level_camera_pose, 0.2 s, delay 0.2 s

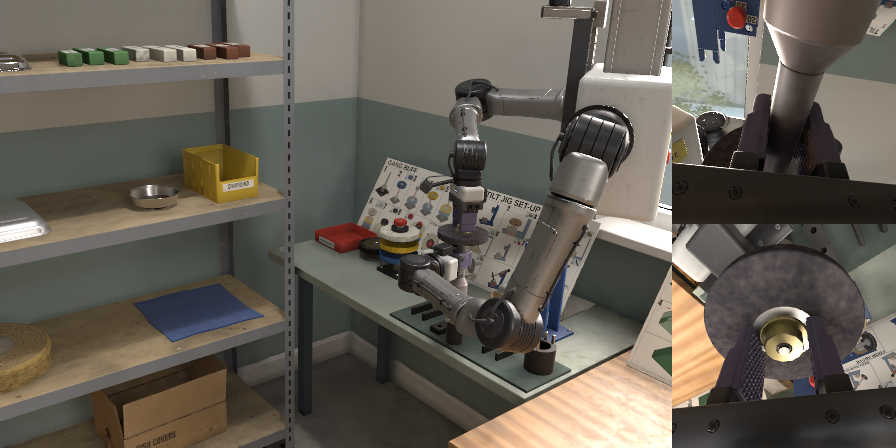R 326 563 1630, 0 100 -1, -20 1 98, 36. L 329 651 1631, 76 0 64, -64 1 76, 24. Base. Camera 888, 1 33 94, 100 -2 0
R581641657500600499480501598036 L582663658576500564436501576024 B500500500

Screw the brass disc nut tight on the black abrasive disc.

R581641658500600499415500552023 L582662658576500564436501576000
